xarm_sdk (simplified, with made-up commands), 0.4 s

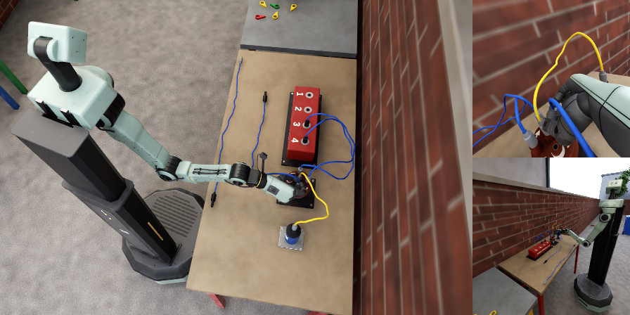R 231 -692 1013, 69 -49 -54, -55 -83 5, 0, tips 25 46 125, 26 63 127, 8 54 76, -14 52 68. Base. Camera -394 -768 2345, 42 24 -88, 41 -91 -6
arm.set_servo_cartesian([231.4, -692.2, 1013.1, 175.0, -57.3, -29.5])
arm.set_gripper_position(0)
arm.move_thumb(24.8, 46.0, 124.9)
arm.move_index(25.8, 62.9, 126.6)
arm.move_middle(7.9, 53.8, 76.0)
arm.move_ring(-13.6, 52.2, 67.6)
base.move(0.0, 0.0, 0.0)

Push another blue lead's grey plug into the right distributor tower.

arm.set_servo_cartesian([233.6, -691.3, 994.9, 176.6, -57.0, -30.8])
arm.move_thumb(27.3, 74.8, 107.5)
arm.move_index(31.9, 35.9, 109.5)
arm.move_middle(7.9, 53.6, 76.2)
arm.move_ring(-13.6, 52.3, 67.6)
base.move(0.1, 0.0, 0.0)
